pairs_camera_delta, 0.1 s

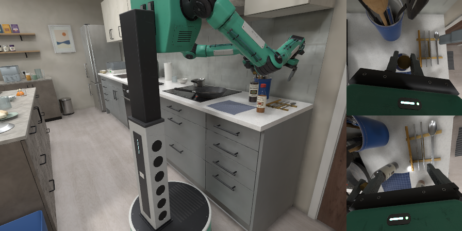R 697 -262 1216, -4 77 64, 52 57 -64, 110. L 584 -296 1315, 56 67 48, 38 31 -87, 29. Base. Camera 414, -5 -94 -34

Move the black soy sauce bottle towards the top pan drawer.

R: position x=-1 y=+0 z=+0 rotation rx=-0.1 ry=+0.0 rz=-0.1 | L: position x=-13 y=-19 z=+30 rotation rx=+0.1 ry=+0.1 rz=-0.1 grip=-10 | base forward=+0 left=+0 turn_left=+0.0
